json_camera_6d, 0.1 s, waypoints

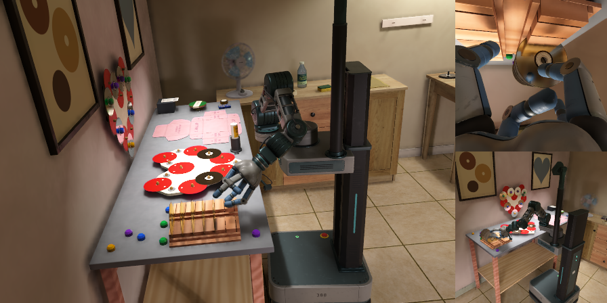R -15 155 1325, -74 68 2, -24 -23 -95, 131, tips 0 -75 157, 29 0 158, 0 75 158, 24 0 98. Base. Camera 793, -9 -91 -41
{"arm": {"position": [-0.015, 0.155, 1.325], "rotation": [0.635, 0.700, -0.326, -0.237, -0.226, -0.945], "gripper": 0.131, "thumb": [0.000, -0.075, 0.157], "index": [0.029, 0.000, 0.158], "middle": [0.000, 0.075, 0.158], "ring": [0.024, 0.000, 0.098]}, "base": [0.000, 0.000, 0.000]}

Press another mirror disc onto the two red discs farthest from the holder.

{"arm": {"position": [-0.027, 0.199, 1.305], "rotation": [0.679, 0.731, -0.063, -0.025, -0.063, -0.998], "gripper": 0.132, "thumb": [0.000, -0.076, 0.157], "index": [0.028, 0.000, 0.158], "middle": [0.000, 0.074, 0.157], "ring": [0.024, 0.000, 0.099]}, "base": [0.000, 0.000, 0.000]}
